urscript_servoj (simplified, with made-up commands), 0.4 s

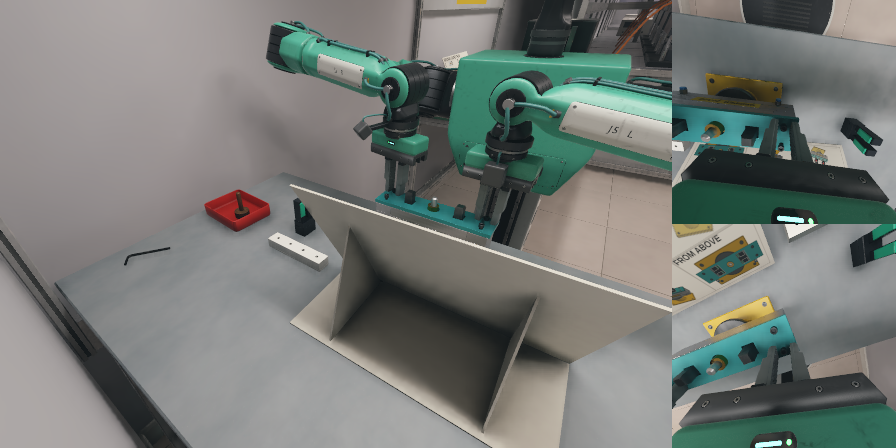R joints 116 46 -104 130 107 -83 93, 416 -164 151, -1 0 -100, -20 -98 0, 18. L joints 95 25 -82 121 99 -96 -86, 418 32 150, 0 0 -100, 6 100 0, 18. Torso joints 569. Base. Camera 992 121 474, -66 -51 -55, -60 80 -2
right: servoj([2.0217, 0.7974, -1.8145, 2.2690, 1.8672, -1.4443, 1.6175])
right: rq_move(212)
left: servoj([1.6631, 0.4344, -1.4310, 2.1136, 1.7335, -1.6777, -1.5034])
left: rq_move(214)
set_torso([0.569])
set_base([0.000, 0.000, 0.0000])

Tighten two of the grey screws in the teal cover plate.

right: servoj([1.9556, 0.8052, -1.7382, 2.2674, 1.8462, -1.4959, 0.7086])
left: servoj([1.7167, 0.4392, -1.4815, 2.1153, 1.7589, -1.6287, -0.5893])
set_base([0.000, 0.000, 0.0002])
